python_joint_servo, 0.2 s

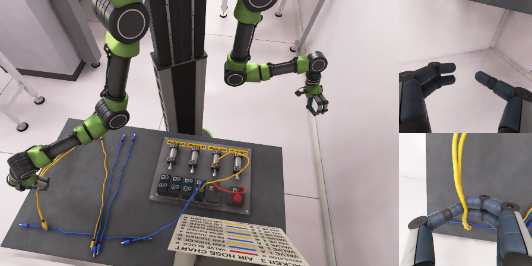R joints 76 16 76 -20 -57 -148, 185 -761 103, 0 1 -100, 21 98 1, 1, tips 0 -10 130, 12 7 132, -12 8 131. L joints 63 -9 120 20 -99 -74, 384 478 245, 87 -17 -47, -43 21 -88, 31, tips 0 24 129, 12 -24 130, -12 -24 130. Torso joints 779. Base. Camera 711 -266 1073, -46 22 -86, 39 92 2
right.servo_j([1.323, 0.288, 1.319, -0.348, -0.997, -2.584])
right.gripper.move(0.001)
right.move_thumb(0.000, -0.010, 0.130)
right.move_index(0.012, 0.007, 0.132)
right.move_middle(-0.012, 0.008, 0.131)
left.servo_j([1.107, -0.153, 2.087, 0.353, -1.733, -1.285])
left.gripper.move(0.031)
left.move_thumb(0.000, 0.024, 0.129)
left.move_index(0.012, -0.024, 0.130)
left.move_middle(-0.012, -0.024, 0.130)
torso.move(0.779)
base.move(0.000, 0.000, 0.000)

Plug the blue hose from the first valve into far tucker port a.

right.servo_j([1.370, 0.380, 1.055, -0.342, -0.801, -2.605])
right.gripper.move(0.000)
right.move_thumb(0.000, -0.001, 0.126)
right.move_index(0.012, 0.001, 0.128)
right.move_middle(-0.012, 0.002, 0.128)
left.move_thumb(0.000, 0.024, 0.130)
